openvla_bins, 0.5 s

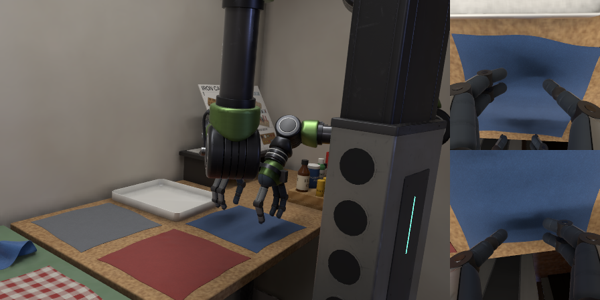R 121 178 1090, -5 98 19, 65 -12 75, 49, tips 0 -34 146, 12 33 146, -12 32 146. L 11 153 1181, -7 98 17, 65 -8 76, 50, tips 0 34 146, 12 -33 146, -12 -33 146. Base. Camera 1226, 6 -98 -19

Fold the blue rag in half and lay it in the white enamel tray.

126 149 131 128 129 129 101 128 128 128 128 128 128 128 128 128 127 149 132 129 129 128 102 128 128 128 128 128 128 128 128 128 128 128 128
